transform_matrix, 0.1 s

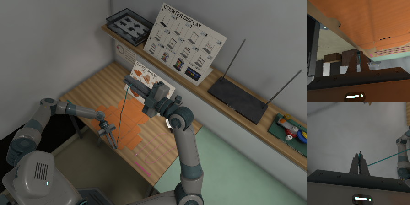R 518 -34 1698, 1 100 -2, -45 -2 -89, 5. L 503 81 853, -22 -79 -57, 96 -27 0, 11. Base. Camera 137 -395 2308, 49 29 -82, 64 -76 11
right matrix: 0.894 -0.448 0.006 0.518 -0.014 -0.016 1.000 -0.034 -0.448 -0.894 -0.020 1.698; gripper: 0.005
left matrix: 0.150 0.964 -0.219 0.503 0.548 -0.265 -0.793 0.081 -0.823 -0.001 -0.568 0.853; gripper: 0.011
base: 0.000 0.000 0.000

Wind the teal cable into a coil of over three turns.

right matrix: 0.627 -0.779 0.004 0.518 -0.021 -0.012 1.000 -0.033 -0.779 -0.627 -0.024 1.691; gripper: 0.000
left matrix: 0.152 0.964 -0.218 0.502 0.551 -0.265 -0.791 0.081 -0.821 0.000 -0.571 0.853; gripper: 0.000
